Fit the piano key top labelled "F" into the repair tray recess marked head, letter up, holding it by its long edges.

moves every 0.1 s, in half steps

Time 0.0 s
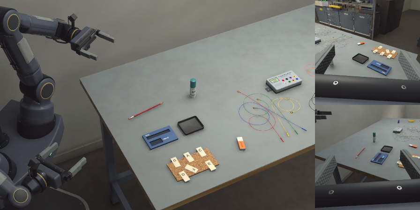C544 R428812512555507583584497445110e338765492 L446808640587507451451505413110e361757617

R498498500 L498500500
R504500504500502500500
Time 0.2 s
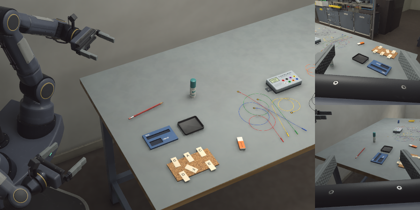C544 R428812512555507583584497445110e337765492 L446808640587507451451505413110e361757617

R513502507500506502500
R527506516498512506500
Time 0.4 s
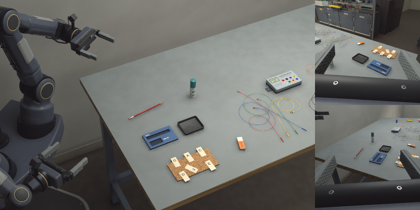C544 R430813512557508582582498443110e338764492 L446808640587507451451505413110e361757616

R542508523499518508500
R556512532497524510500
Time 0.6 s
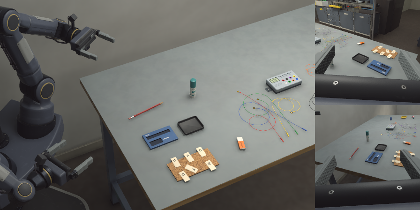C544 R435814515562510577578500437110e338764493 L445808640587507451451505413110e361757616

R571516537497532512500
R581520543497536516500
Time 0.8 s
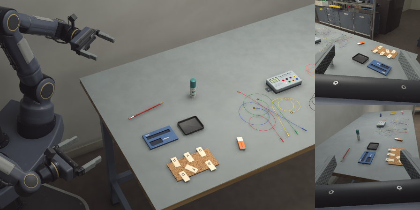C544 R443816519571514569570503428110e338764494 L445808640587507451451505413110e361757616

R583522540497536516490
R583524540497538516500
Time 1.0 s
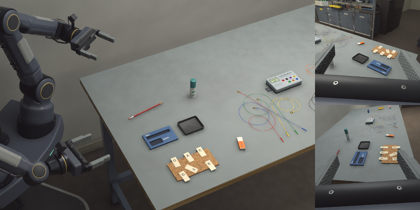C544 R452818523578519560560506420100e341764494 L446808640587507451451505413110e361757616

R583526540495538516488
R577526537495536514500
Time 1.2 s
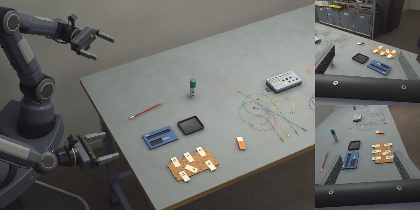C544 R461821527584525549548508413088e345764494 L446808640587507451451505413110e361757616

R572526533497536514500
R566526532497534514487e561496540
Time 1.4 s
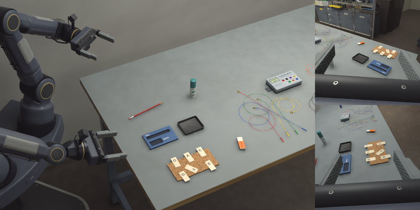C544 R469824530588529538537510407081e351765495 L446808640587507451451505413110e361757616

R562528532497530514500e563488570
R560526532497528512486
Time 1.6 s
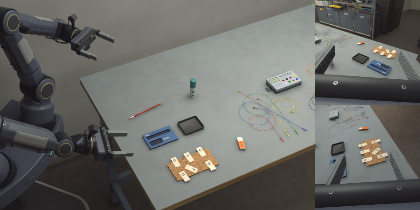C544 R475827534589534529527511404068e358764501 L446808640587507451451505413110e361757616

R560528526497530512500
R564532528497532514500 L498498500
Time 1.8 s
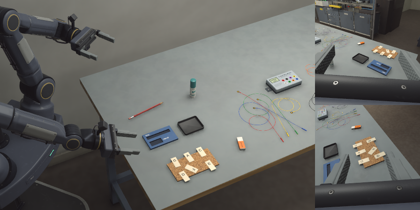C544 R482830537590539519516511402061e364763512 L446808640587507451451505413110e361757616

R566532528495534514487
R572534529495536514500
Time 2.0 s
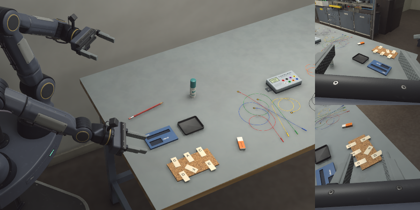C544 R489835539589545508503510401048e371763528 L446808640587507451451505413110e361757616

R572534531495538512489
R572540527495538512500
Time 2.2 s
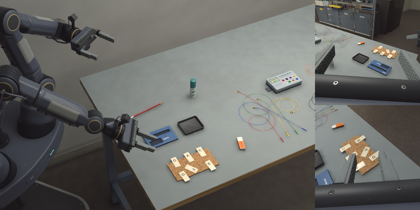C544 R497839543587549495489509401037e377768546 L446808640587507451451505413110e361757616

R570544527495538514494
R568548523497538514500e569584571
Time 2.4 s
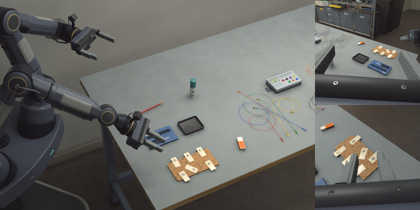C544 R504844545582554483476506403031e384776558 L446808641587507451451505413110e361757616

R568556521497536514500e577588537
R569564515495534512500e587596508
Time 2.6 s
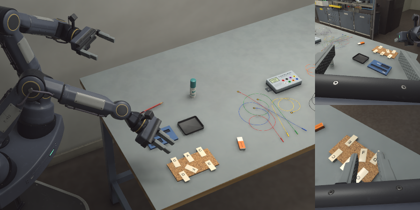C544 R512850548576558472463504407031e392785562 L446808641587507451451505413110e361757616

R565572514497530510500e589604488
R559574508499522508500e582604474
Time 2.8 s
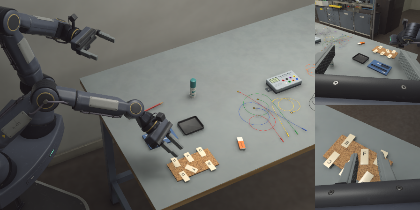C544 R519858549571561464454501411031e401796561 L446808641587507451451505413110e361757616

R550572501498514504500e568600469
R538562495e550582472
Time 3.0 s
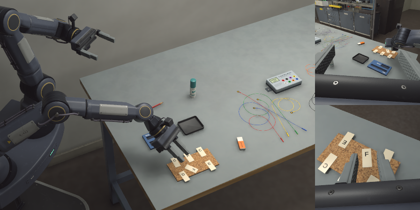C544 R524866549568562460450499413031e409807558 L446808640587507451451505413110e361757616

R526546494e531558482
R516530495502500500500e519540487
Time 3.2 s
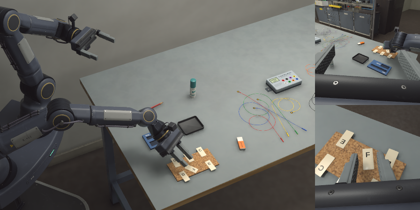C544 R527871548568562460450500414031e412813555 L446808640587507451451505413110e361757616

R508518497e511526491
R502508498e506512494
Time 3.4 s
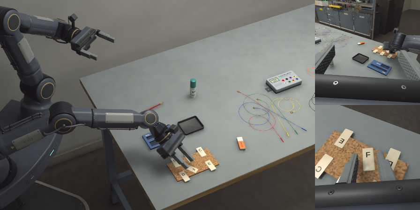C544 R527873548568562460449500414031e413817554 L446808640587507451451505413110e361757616

hold
R498498498
hold
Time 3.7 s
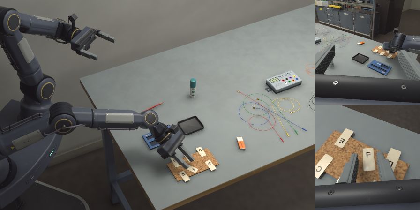C544 R527873548568562461450500414031e414817554 L446808641587507451451505413110e361757616

hold
hold
R496496498
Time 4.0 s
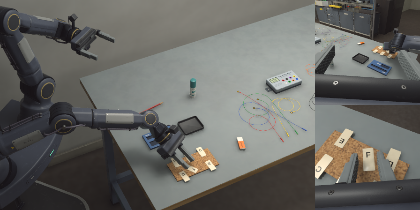C544 R527873548568562461450500414031e414817554 L446808641587507451451505413110e361757616

hold
hold
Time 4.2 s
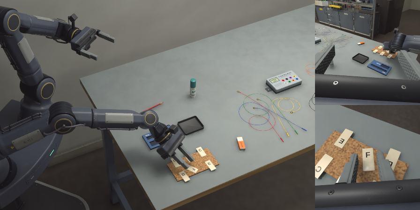C544 R527872548568562461450500414031e413816554 L446808641587507451451505413110e361757616

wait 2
R500502498
R502506498
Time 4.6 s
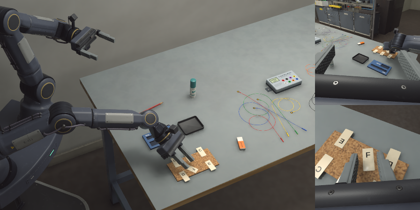C544 R527873548568562461450500414031e414817554 L446808641587507451451505413110e361757616

R502508496
R500508496
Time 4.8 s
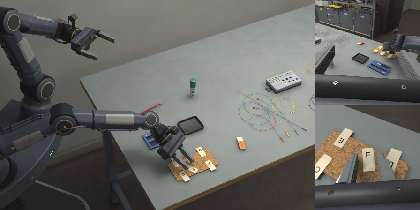C544 R528874548568562461450500414031e414818554 L446808641587507451451505413110e361757616

R500506496500500498500
R500506498
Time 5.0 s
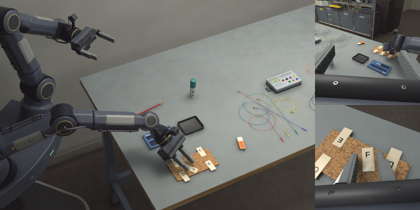C544 R528875547568562461450500414031e414818554 L446808640587507451451505413110e361757616

R498506498
R498506498
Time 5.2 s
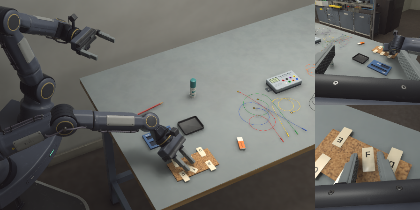C544 R528876547568562460450500414031e414819554 L446808641587507451451505413110e361757616

hold
R498502498
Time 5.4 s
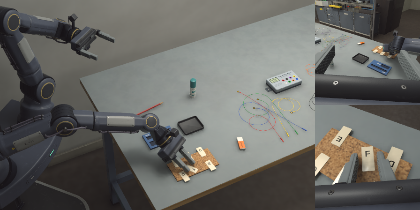C544 R528876547568562460450500414031e414819554 L446808641587507451451505413110e361757616

hold
R498502498
hold
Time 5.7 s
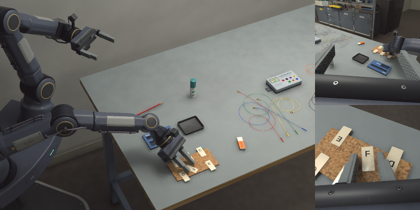C544 R528876547568561460450500414031e414819554 L446808641587507451451505413110e361757616

R498498498
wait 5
R498498500500500500488
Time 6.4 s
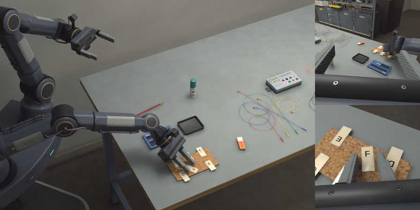C544 R528876547568562460450500414031e414819554 L446808641587507451451505413110e361757616

hold
hold
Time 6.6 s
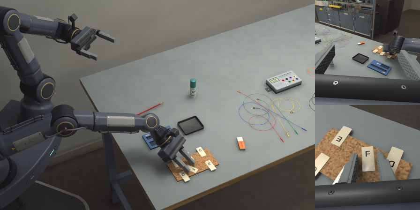C544 R528876547568562460450500414031e415820554 L446808640587507451451505413110e361757616

R496498498
hold
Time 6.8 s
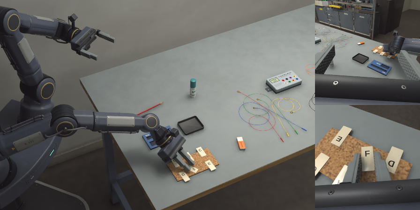C544 R528876547568562460450500414021e414819554 L446808641587507451451505413110e361757616

hold
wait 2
R498492500
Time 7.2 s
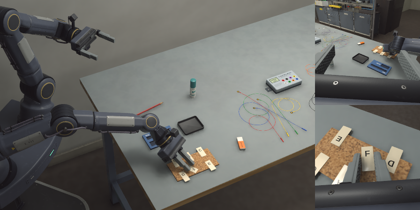C544 R528876547568562460450500414021e414819554 L446808641587507451451505413110e361757616

R498486500
R496478500500498500500
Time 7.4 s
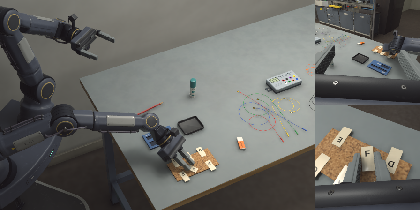C544 R528875547568562460450500414021e414819554 L446808641587507451451505413110e361757616

R494472502500494500500
R490466507500490502500
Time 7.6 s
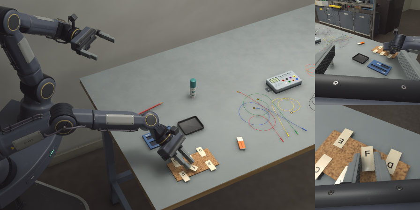C544 R528873547569562462451500413021e414816553 L446808641587507451451505413110e361757616

R485468511500486504500
R479472515500480504500
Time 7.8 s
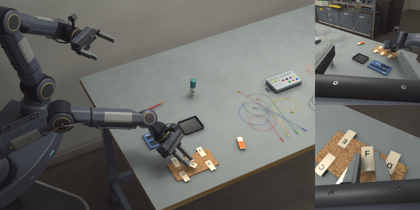C544 R527870549569563465455499410021e412811552 L446808640587507451451505413110e361757616

R475474520500476504500
R472478524500476506500
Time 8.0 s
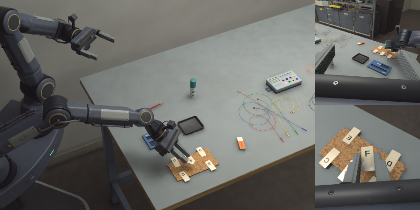C544 R524867551571564471464499407021e410805551 L446808640587507451451505413110e361757616

R470484524500476506500
R468488526500474506500
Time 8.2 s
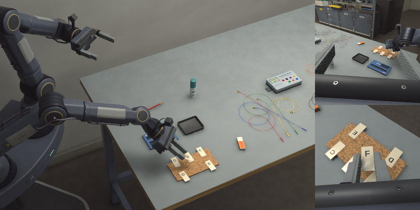C544 R522865554572565477472498404021e408800549 L446808641587507451451505413110e361757616

R466490526500474506500
R466492526500474506500
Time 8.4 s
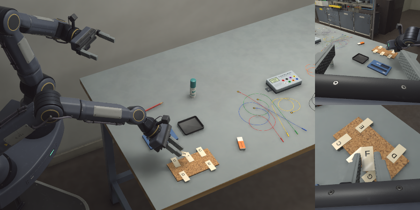C544 R518864557573567484481497402021e406795547 L446808640587507451451505413110e361757616

R466494526500474506500
R466494526500472506500
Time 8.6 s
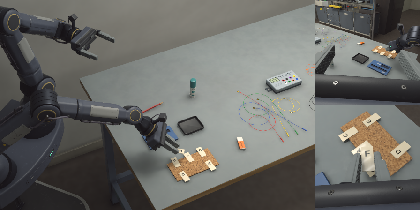C544 R515864560572568491491497400021e404792544 L446808641587507451451505413110e361757616

R466496528500474506500
R464498529500474506500
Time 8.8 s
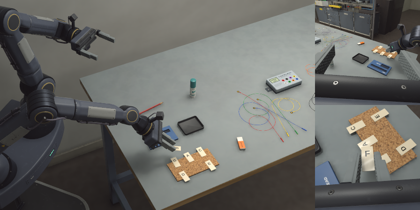C544 R512864563571570498501497400021e403789540 L446808640587507451451505413110e361757616

R466500528502474506500
R466500528502472506500e494488464
